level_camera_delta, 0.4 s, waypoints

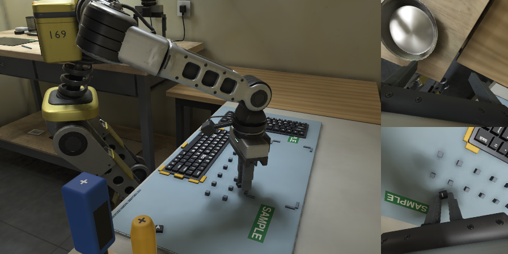R 120 411 582, 0 100 0, -18 0 98, 16. L -175 216 1403, 0 100 0, 98 0 -19, 110. Base. Camera 452, 0 43 90, 100 0 0

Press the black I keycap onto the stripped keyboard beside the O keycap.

R469500554500405500499 L500500500 B500500500
